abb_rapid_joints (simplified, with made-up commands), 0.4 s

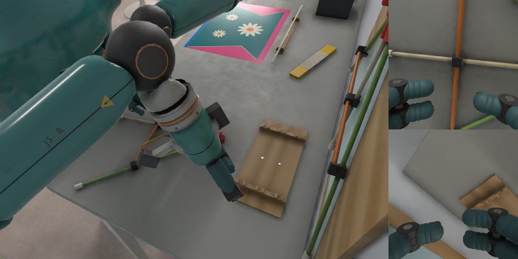R joints 111 67 -55 107 77 -91 -73, 596 -157 158, 41 6 -91, -68 68 -26, 17, tips 0 -18 130, 12 16 131, -12 16 131. L joints 117 39 -68 116 -77 91 111, 341 -22 68, -19 -3 -98, 97 14 -20, 36, tips 0 27 130, 12 -26 131, -12 -25 131. Torso joints 306. Base. Camera 675 -354 535, -36 54 -76, 88 47 -9
T_ROB_R: MoveAbsJ [111.3,67.0,-54.8,107.3,77.3,-91.3,-73.3], v10, fine, tool0;
T_ROB_R: g_MoveTo 16.9;
T_ROB_R: Set_thumb [0.0,-17.7,129.6];
T_ROB_R: Set_index [11.5,16.3,131.1];
T_ROB_R: Set_middle [-11.5,16.4,131.2];
T_ROB_L: MoveAbsJ [117.3,39.3,-68.0,116.1,-77.0,91.3,111.3], v10, fine, tool0;
T_ROB_L: g_MoveTo 35.7;
T_ROB_L: Set_thumb [0.0,27.3,130.4];
T_ROB_L: Set_index [11.5,-25.6,131.0];
T_ROB_L: Set_middle [-11.5,-25.5,130.7];
Set_torso [305.5];
Set_base [0.0,0.0,0.0];

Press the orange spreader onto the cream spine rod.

T_ROB_R: g_MoveTo 17.3;
T_ROB_R: Set_thumb [0.0,-17.3,129.6];
T_ROB_R: Set_index [11.5,17.3,131.0];
T_ROB_R: Set_middle [-11.5,17.4,131.1];
T_ROB_L: MoveAbsJ [120.5,50.3,-63.5,128.7,-82.7,91.3,114.6], v200, fine, tool0;
T_ROB_L: g_MoveTo 45.5;
T_ROB_L: Set_thumb [0.0,32.3,130.4];
T_ROB_L: Set_index [11.5,-30.2,130.8];
T_ROB_L: Set_middle [-11.5,-30.9,130.5];
Set_base [-0.1,-0.2,0.0];
